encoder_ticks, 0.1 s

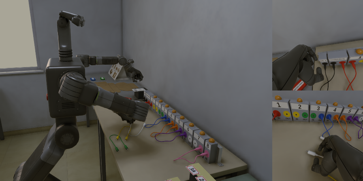R joints 66 0 -106 103 17 -92 145, 370 137 28, 19 43 -88, 91 -41 0, 12, tips 17 28 107, 17 66 107, 6 43 74, -10 40 66, -22 39 59. L joints 86 74 -86 82 85 -48 35, 552 482 193, 11 -30 -95, -94 -34 0, 12, tips 17 -28 107, 18 -66 107, 6 -44 74, -10 -40 66, -21 -39 60. Torso joints 314. Base. Camera -9 -1104 652, 31 90 -30, 95 -32 1
2797,2052,844,3223,2243,1002,3699,12,17,28,107,17,66,107,6,43,74,-10,40,66,-22,39,59,3028,2894,1065,2978,3011,1505,2450,12,17,-28,107,18,-66,107,6,-44,74,-10,-40,66,-21,-39,60,314,0,0,2048

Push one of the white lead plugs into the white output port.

2795,2054,842,3215,2240,1012,3697,10,17,30,107,17,64,107,6,43,74,-10,41,66,-21,39,59,3028,2894,1066,2978,3011,1505,2450,12,18,-28,107,18,-66,107,6,-44,74,-10,-40,66,-21,-39,60,314,0,0,2048
